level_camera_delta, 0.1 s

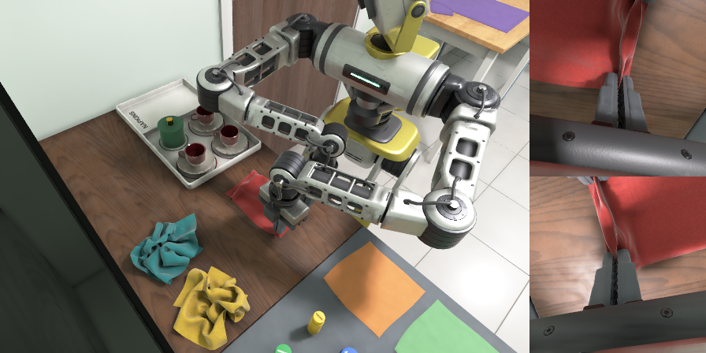R 136 721 516, -19 97 -17, -68 0 74, 3. L 73 723 455, 0 100 0, 68 0 -74, 4. Base. Camera 750, 4 76 65, 100 -5 0

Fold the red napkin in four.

R498485503500500500502 L498485503500500500496 B500500500
